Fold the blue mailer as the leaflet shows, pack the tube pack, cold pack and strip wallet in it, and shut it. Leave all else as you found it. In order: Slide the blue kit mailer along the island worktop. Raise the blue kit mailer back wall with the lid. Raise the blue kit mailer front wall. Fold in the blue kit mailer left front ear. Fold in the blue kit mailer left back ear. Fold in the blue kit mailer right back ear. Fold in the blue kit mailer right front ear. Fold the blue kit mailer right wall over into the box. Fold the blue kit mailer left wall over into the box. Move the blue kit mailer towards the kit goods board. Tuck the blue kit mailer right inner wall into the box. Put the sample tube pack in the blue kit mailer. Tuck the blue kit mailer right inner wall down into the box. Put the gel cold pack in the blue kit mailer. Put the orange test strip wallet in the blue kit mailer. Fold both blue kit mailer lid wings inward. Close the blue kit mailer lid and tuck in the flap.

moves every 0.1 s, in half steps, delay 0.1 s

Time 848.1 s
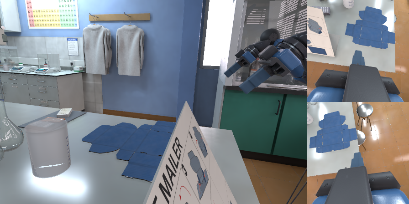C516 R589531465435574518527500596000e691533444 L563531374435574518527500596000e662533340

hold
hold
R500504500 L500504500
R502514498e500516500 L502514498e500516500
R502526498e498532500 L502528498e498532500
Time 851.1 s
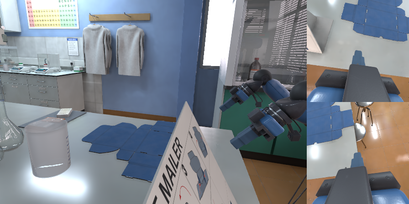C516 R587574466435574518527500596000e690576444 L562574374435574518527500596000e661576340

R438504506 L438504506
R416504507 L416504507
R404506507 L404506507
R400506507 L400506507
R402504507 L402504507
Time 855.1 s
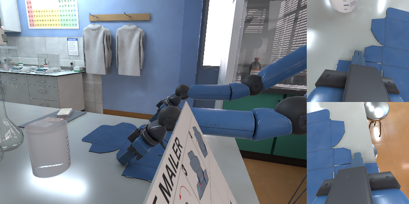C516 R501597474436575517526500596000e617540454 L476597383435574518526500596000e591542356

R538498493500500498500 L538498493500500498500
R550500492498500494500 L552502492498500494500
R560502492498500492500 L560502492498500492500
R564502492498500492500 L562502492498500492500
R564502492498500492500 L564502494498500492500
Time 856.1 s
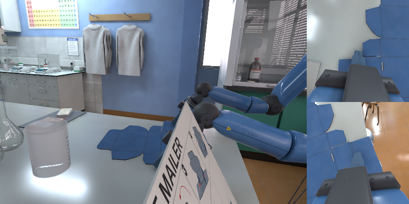C516 R532597469445582515527500596000e641562450 L507597378444582515526500597000e614563351

R564502492500500492500 L564504492498502490500
R564502492500500490500 L564502492498500490500
R564502492498500490500 L564502492498500490500
R562502492498500492500 L564504492498500492500
R564502492498500492500 L562502492498500492500
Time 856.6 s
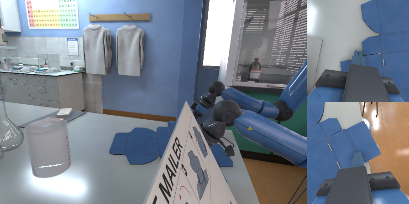C516 R550597467451586513527500596000e653569449 L524597376451586514527500596000e626569349

R564502492498500490500 L564504492498500490500
R564502492498500490500 L564504492498500490500
R560502492498500492500 L562504492498500492500
R556502492498500494500 L558504492498500492500
R548502492 L548504492
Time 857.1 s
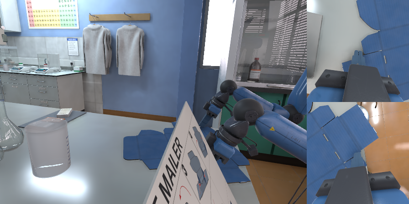C516 R567597464457590512526500596000e664573447 L541597373457590512527500596000e637573347

R538502493500500496500 L536502493
R528502493 L530502493
R522502493 L522502493500500498500
L512502496
R504502498
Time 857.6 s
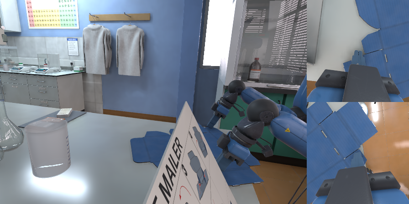C516 R576597462459591511526500596000e673575446 L550597371459591511527500596000e645575344

L500502500
hold
R500500500
R500486500
R494472500
R468470499500492498500
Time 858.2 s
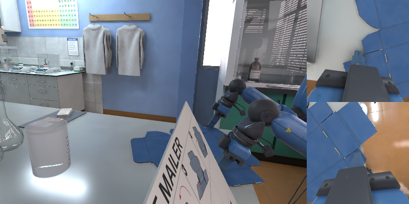C516 R576595462459591511526500596000e672575446 L550597371459591511527500596000e645575344

R442478498500484494500
R416486501500476492500
R400494501500470490500
R394496500500470490500
R394496500500470490500
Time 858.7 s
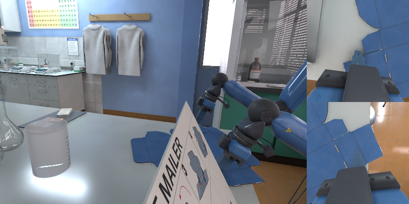C516 R555591462464593503506499600000e652568449 L550597371459591511527500596000e645575344

R398496500500470490500
R404498499500472492500
R430512498500480494500
R460526499500488496500
R482530499
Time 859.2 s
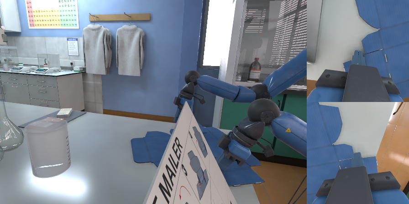C516 R532593463473596495483500599000e626551454 L550597371460591511527500596000e645575344

R494524500
R498516500
R500510500
R500508500
R500506500
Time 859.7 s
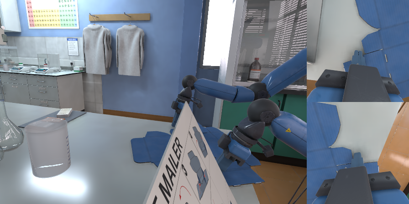C516 R530598463473596495482500598000e625549454 L550597371459591511527500596000e645575344

hold
R500502498
hold
R500500500
R502500500
R506500502
R512498502
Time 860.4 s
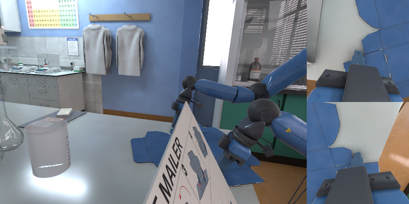C516 R530598462473596495482500598000e625549454 L550597371459591511527500596000e645575344

R518498503
R522498505500502500500
R532500507500508502500
R542500507500512502500
R550502508500514502500
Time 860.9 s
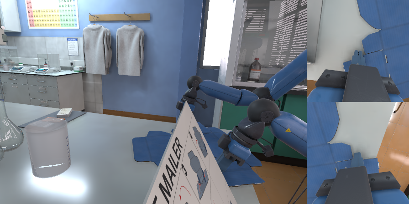C516 R538598464471596496487500599000e633556453 L550597371459591511527500596000e645575344

R554502508500516502500
R554500506500518502500
R554502504500516502500
R554502502500516502500
R554502502500516500500
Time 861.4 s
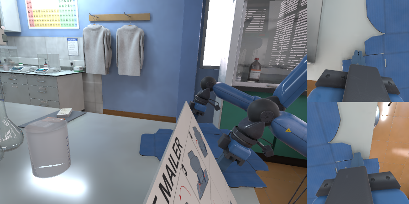C516 R554598465469595501503500600000e647566451 L550597371459591511527500596000e645575344

R552500500500516502500
R554500498500516502500
R552502496500516502500
R546502494500514502500
R542500493500514500500
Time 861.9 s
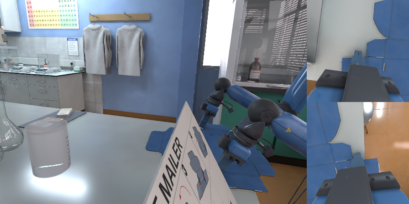C516 R567598464467594506516500599000e658571449 L550597371459591511527500596000e645575344

R540500493500512500500
R534500495500510502500
R530500495500510502500
R518500497
hold
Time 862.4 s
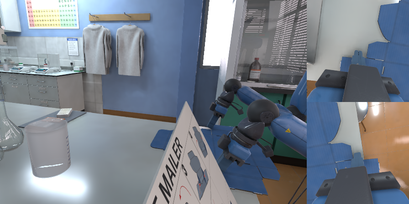C516 R576598463466594509527500596000e669574447 L550597371459591511527500596000e645575344

hold
hold
R498488502500500504500 L502484506
R498474504500500508500 L507470516500500502540
R492462508490500506500 L529468537502502508540
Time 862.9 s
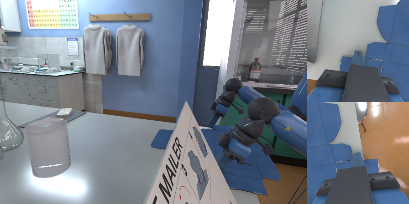C516 R576596463465593509527500596000e669574447 L551595372459591511527500596000e645575345

R486456510476498501500 L552476560505502516540
R482462511464494495500 L567484572505500520540
R480470509456492490500 L571488576505500522540
R480474507451492486500 L573492576507500522540
R480478507451492486500 L573492574507500520540
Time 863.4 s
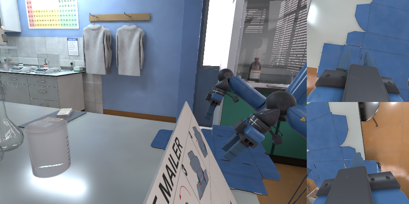C516 R572587465468593480524528593000e659571453 L567590389445582515527501596050e658576342

R480484507452494492500 L571490574507500520527
R480488505450494496500 L571490576507500522500
R482494501450492500500 L571492576507502522500
R484500501450492506500 L571494574507502522500
R484504501452494508500 L560508562505500518500
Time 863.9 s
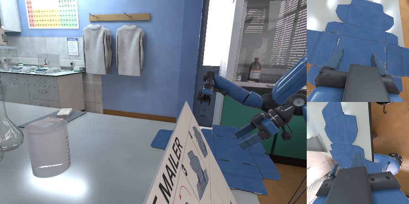C516 R566584466475574437519567572000e648564466 L587587409429568520527500596084e665576333

R486506500452496508500 L548522548504500512500
R486504498456496508500 L527536527502502506500
R488504498462496505500 L508544508
R490502498474498505500 L500538498
R496502498486498502500 L498526498
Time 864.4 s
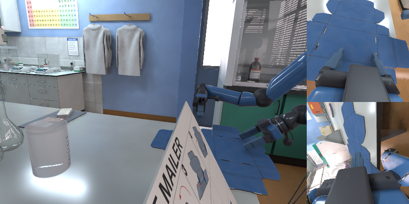C516 R562585467474540412511592538000e644558474 L595596418424562521527500596084e663576330

R500502496 L498518500500500500500
R498504492 L498516500
R493510474 L500510500
R488518456
R484524443 L500502498
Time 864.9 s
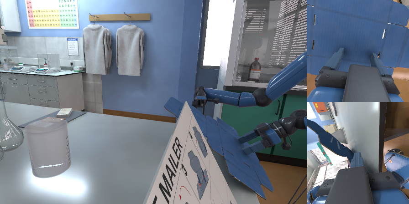C516 R561587461475538411510593536000e644559472 L595599418424561521527500596084e663576330

R484528435
R484526437
R486524444
R491516464 L500498500
R495506482 L500492500
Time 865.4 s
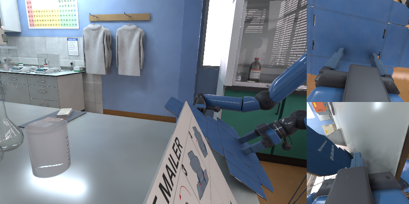C516 R557594446475538411510593536000e643561465 L595599418424562521527500596084e664576330

R498500494 L500484500
L498476500
L488472502
L476472507
L454474512
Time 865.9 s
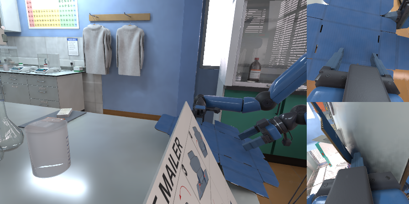C516 R556594445475538411510593536000e643561465 L593593418424562521527500596084e663576332

L441478516
L448496514
L468514509
L484520505
L496520500
